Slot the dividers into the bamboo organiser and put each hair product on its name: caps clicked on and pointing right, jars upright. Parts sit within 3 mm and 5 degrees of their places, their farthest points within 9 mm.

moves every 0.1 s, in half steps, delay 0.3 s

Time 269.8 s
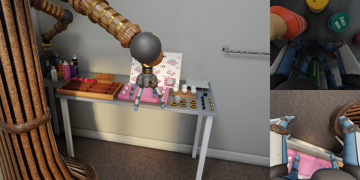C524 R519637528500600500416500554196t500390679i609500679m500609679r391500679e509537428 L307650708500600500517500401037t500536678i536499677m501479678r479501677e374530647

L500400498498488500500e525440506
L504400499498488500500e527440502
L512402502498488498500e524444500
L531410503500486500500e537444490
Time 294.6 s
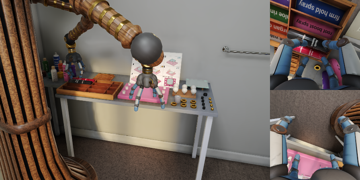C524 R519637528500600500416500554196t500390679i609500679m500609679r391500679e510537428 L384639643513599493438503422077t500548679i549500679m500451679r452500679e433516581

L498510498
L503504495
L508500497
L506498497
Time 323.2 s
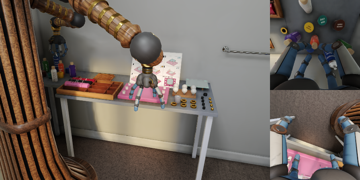C524 R519637528500600500416500554196t500390679i609500679m500609679r391500679e509537428 L334616705500600500416499446044t500531679i530500679m500468679r469500679e400533627

hold
hold
hold
L498516498
L498534498
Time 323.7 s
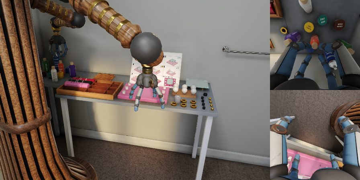C524 R519637528500600500416500554196t500390679i609500679m500609679r391500679e509537428 L334616705500600500416500446044t500531679i531500679m500468679r469500679e400533626

L496542499
L496540499
L498538498e492512499
L498532498t500497500i498500500m500503500r502500500
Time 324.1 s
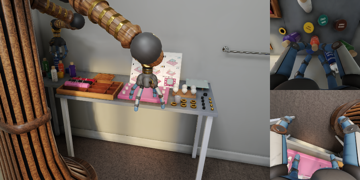C524 R519637528500600500416500554196t500390679i609500679m500609679r391500679e509537428 L334620705499600500416500446044t500531679i531500679m500468679r469500679e400535626

L500516500t500494500i495500500m500505500r504500500
L498504498500500498500m500505500r505500500
Lt500494500i495500500m500506500r505500500
Lt500494500i495500500m500506500r505500500
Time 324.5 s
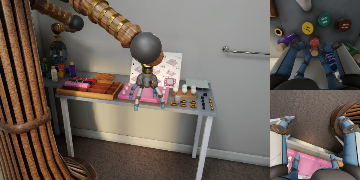C524 R519637528500600500416500554196t500390679i609500679m500609679r391500679e509537428 L334629705500600500416500446041t500530679i530500679m500470679r470500679e398538625

Lt500494500i495500500m500506500r505500500
Lt500494500i495500500m500506500r505500500
Lt500499499i495500500m500501499r505500500
Lt500497499i498500499m500504498r502500499
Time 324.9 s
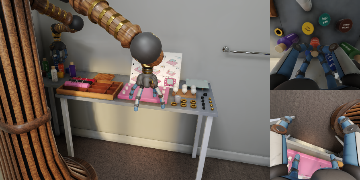C524 R519637528500600500416500555196t500390679i609500679m500609679r391500679e509537428 L334629705500600500416500446026t500522679i524500679m500476679r476500679e397538626

Lt500491495i489500494m500514493r511500494
Lt500484492i480500488m500523488r520500488
Lt500481489i474500484m500529483r526500484
hold
L498496498i476500485
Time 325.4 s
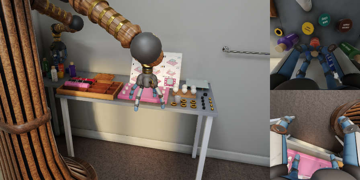C524 R519637528500600500416500554196t500390679i609500679m500609679r391500679e509537428 L334629705500600500416500446022t500520679i520500679m500478679r479500679e397538626

L498478498500500502500
L498456500
L500428500501500506500e522472497
L503408493502500512500e534470485
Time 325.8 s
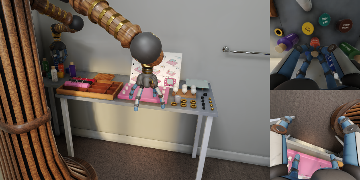C524 R519637528500600500416500554196t500390679i609500679m500609679r391500679e509537428 L334629705500600500416500446021t500519679i520500678m500479679r479500678e397538625

L522416470502500514500e552480455
L542438447504500515500e565494425
L556466428502500516500e568506402
L562488417502500514500e561516389
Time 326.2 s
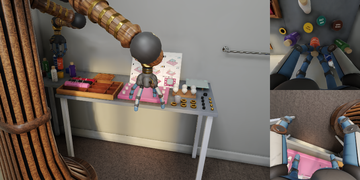C524 R519637528500600500416500555196t500390679i609500679m500609679r391500679e509537428 L334615704495600501416496446021t500519679i520500678m500479679r479500678e403534623

L563498413502500514500e554518382
L566500415500500514500e546514379
L566500417500500514500e537512377
L566500417500500514500e529510376
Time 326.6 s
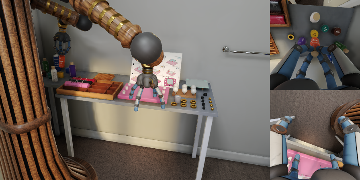C524 R519637528500600500416500555196t500390679i609500679m500609679r391500679e509537428 L345606690484599505417489446021t500519679i520500678m499479679r479500678e417535603

L570500420502500512500e523504379
L575500423502500512500e516500382
L578500427500500514500i476501485r525498484e509498387
L580500429500500514500e502496394
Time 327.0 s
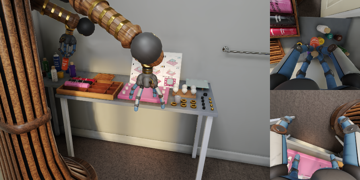C524 R519637528500600500416500554196t500390679i609500679m500609679r391500679e510537428 L362606669473596507418480446021t500519679i520500678m499479679r479500678e426538574

L583500434502500514500e497494405
L588498440502500514500e495492416
L590498443502500514500e493492430
L591498447502500514500e493492444
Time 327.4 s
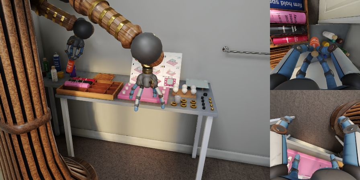C524 R519637528500600500416500554196t500390679i609500679m500609679r391500679e510537429 L380607653463592509421473445021t500519679i520500678m500479679r479500678e428538548

L594500453502500514500e493492459
L596500456502500512500
L597500460502500512500
L597498462502500512500
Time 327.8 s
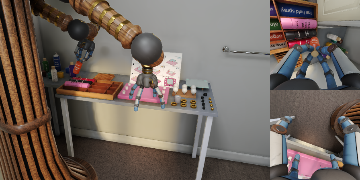C524 R519637528500600500416500554196t500390679i609500679m500609679r391500679e510537429 L400606641453588511424466444021t500519679i520500678m500479679r479500678e426536531

L598498464502500512500e509488507
L597500462502500514500e513486518
L598504464502500514500e513490528
L590516468502500512500e512496541
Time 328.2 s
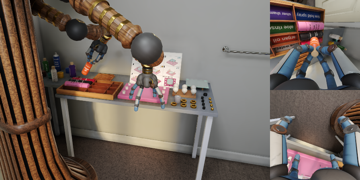C524 R519637528500600500416500554196t500390679i609500679m500609679r391500679e510537429 L422607633445582513428460444021t500519679i519500678m500479679r479500678e425536526

L563546476502500512500e506512552
L532570487502500512500e497528557
L509568494502500510500e494530552
L498548498e498522537
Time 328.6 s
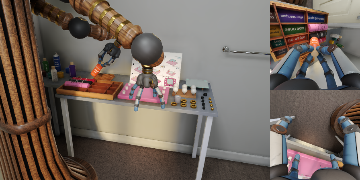C524 R519637528500600500416500554196t500390679i609500679m500609679r391500679e510537429 L443609625436575515432454443021t500519679i519500678m500479679r479500678e427534531

L496524499500500500500e499510520
hold
hold
Li477501486m502527484r525498484
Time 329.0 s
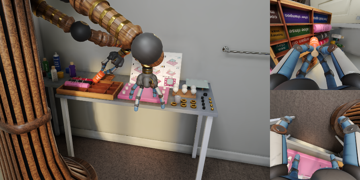C524 R519637528500600500416500554196t500390679i609500679m500609679r391500679e510537429 L445623624431571516436450442021t500519679i519500678m500479679r479500678e426540540

hold
L496498501500500502500
hold
hold
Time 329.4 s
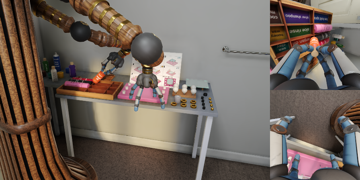C524 R519637528500600500416500555196t500390679i609500679m500609679r391500679e510537429 L445623624431571516435450442021t500519679i519500678m500479679r479500678e426540540

hold
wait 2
L498494498
hold
hold
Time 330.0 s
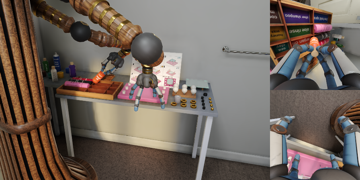C524 R519637528500600500416500554196t500390679i609500679m500609679r391500679e510537429 L445623624431571516436450442021t500519679i520500678m500479679r479500678e426540541

hold
L496510501502500502500
L494522501504502499500
L494526499
L498526498
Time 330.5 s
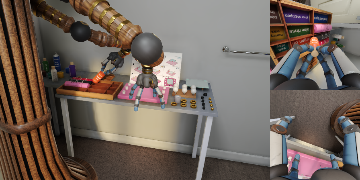C524 R519637528500600500416500554196t500390679i609500679m500609679r391500679e510537429 L445623624431571516436450442021t500519679i520500678m500479679r479500678e426540541

L498524500
L496522501t500486492i482501490m501521488r519498489
L498512498t500495498i494500497m500507497r507499497
Lt500501500i501500500m500499500r499500500
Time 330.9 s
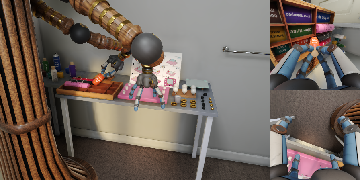C524 R519637528500600500416500554196t500390679i609500679m500609679r391500679e510537429 L445629624431571517435451442021t500519679i520500678m500479679r479500678e424543542

Lt500501500i501500500m500499500r499500500
Lt500502499i501500499m500499499r499500499
L496498499t500502499i502500499m500498499r498500499
Lt500503499i503500499m500497499r497500499
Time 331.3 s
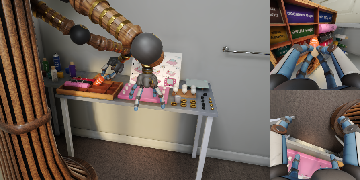C524 R519637528500600500416500554196t500390679i609500679m500609679r391500679e510537429 L445632624431571517435451442023t500520679i521500679m500477680r478500679e424544544

Lt500502500i503500500m500497500
L498500500i501500500r500500501
L506508499r501500500
L514516496m500501500r501500500
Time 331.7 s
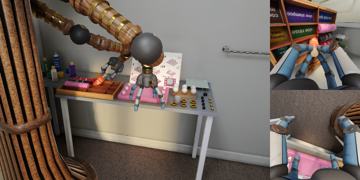C524 R519637528500600500416500554196t500390679i609500679m500609679r391500679e510537429 L445632624431571517435451442028t500523678i523500678m500475679r476500678e424544543

L519524495498498500500m500501500
L521528495i499500500
L520530497498498498500
L517532495
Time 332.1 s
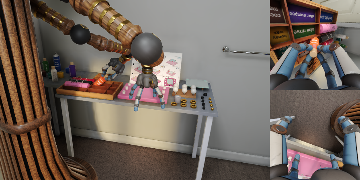C524 R519637528500600500416500554196t500390679i609500679m500609679r391500679e510537429 L447634624431570517435451442031t500524679i525500678m500473679r476500678e424544546

L514528496
L508524497
L502514498i496500499m500502500
Li495500498m500503499
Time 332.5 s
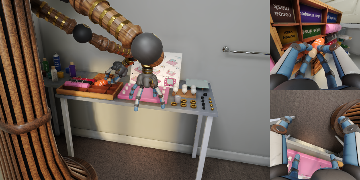C524 R519637528500600500416500554196t500390679i609500679m500609679r391500679e510537429 L453641623431570516436450442032t500524679i526500679m500473679r476500678e424545558

Li494500497r500500501
Lt500498500i496499498m500504498
Lt500498499i494499498m500507497r501500500
Lt500493497i486499494m500515493r509500496
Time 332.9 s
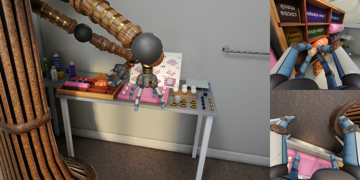C524 R519637528500600500416500554196t500390679i609500679m500609679r391500679e510537429 L454644623430570516436450442033t500524679i528501680m500472680r476500678e423545565

Lt500488493i477499488m500523487r518500490
L494500499t500484490i472499483m500529483r524500486
L488500502t500483490i473499484m502528484r517501490
L480500503i475499485m504527484r507501496
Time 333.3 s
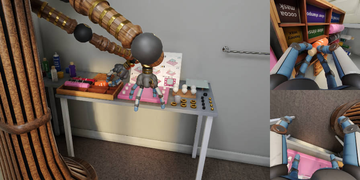C524 R519637528500600500416500554196t500390679i609500679m500609679r391500679e510537429 L454644623431570516436450442030t500522678i528501680m500472680r476500678e423545564

L474500504m505527485r507501497e502502475
L472500504e502502475
L474500504e501504478
L475500506t500487493i481499490m504521489r505501498
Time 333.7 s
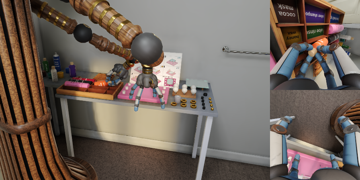C524 R519637528500600500416500554196t500390679i609500679m500609679r391500679e510537429 L453644623430570515436450442028t500522678i525501678m497475679r486499673e423546562

Lt500502501i493497497m501506497r502499499
Lt500507504i501498500m500498500r500499500
Lt500508504i502498500m500498500r499499500
L490502500t500509503i502499500m500498500r498500500
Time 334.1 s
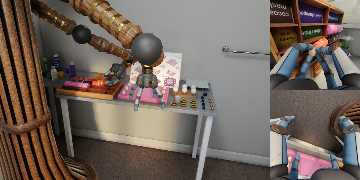C524 R519637528500600500416500555196t500390679i609500679m500609679r391500679e510537429 L449644624430570516436450441020t500516674i524504678m498476678r485500673e423546556

Lt500507502i501499499m500499499r497500500
L494498499t500508500i504499499m500496499r491500501
Lt500508501i506499499m501494499r486500504
Li506499500m502494500r487500505
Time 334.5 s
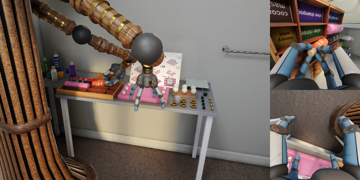C524 R519637528500600500416500554196t500390679i609500679m500609679r391500679e510537429 L448644624431571516436450442029t500521677i527502679m498472679r485499673e423547556

Li503499500m502498500r491500504
Lt500502500r495500502
L496498499r497500501
L494496499t500501500i499500500
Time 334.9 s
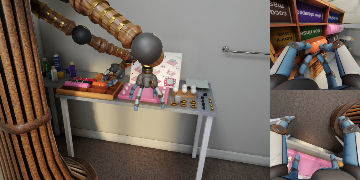C524 R519637528500600500416500554196t500390679i609500679m500609679r391500679e510537429 L447644624431571515436450442044t500531678i532501678m498467678r475500675e423547555

L492496499
L492496501
L494496501
L496496501
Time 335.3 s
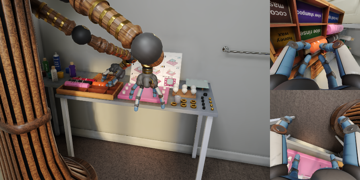C524 R519637528500600500416500554196t500390679i609500679m500609679r391500679e510537429 L447644624431571515436450442048t500534679i534500678m500466679r468500678e423547555

L496496499
hold
hold
hold
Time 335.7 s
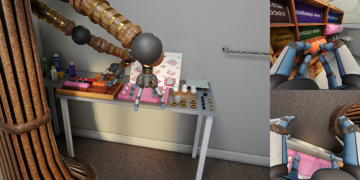C524 R519637528500600500416500554196t500390679i609500679m500609679r391500679e510537429 L447644624431571515436450442048t500534679i534500678m500466679r467500678e423547554

L496478501
L496456501500502498500
L496430499499504492500
L492410501498506488500e513466427
